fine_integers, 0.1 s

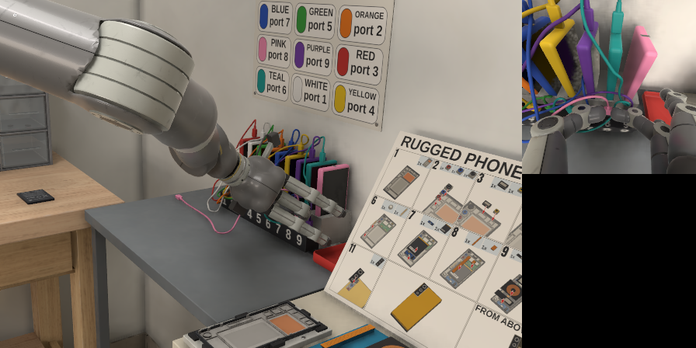R 703 -261 66, 77 -28 -58, -32 -95 3, 6, tips 0 -17 160, 30 94 176, 0 13 161, -30 95 176. Base. Camera -263 -810 473, 80 53 -29, 56 -83 4
70326,-26090,6645,26109,-4129,13449,635,0,-1713,16014,3034,9407,17627,0,1251,16088,-3034,9461,17597,0,0,0

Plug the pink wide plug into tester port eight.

70328,-26097,6132,26127,-4151,13429,0,0,195,14705,3034,9371,17632,0,-1432,14306,-3034,9474,17587,-1,-3,-2
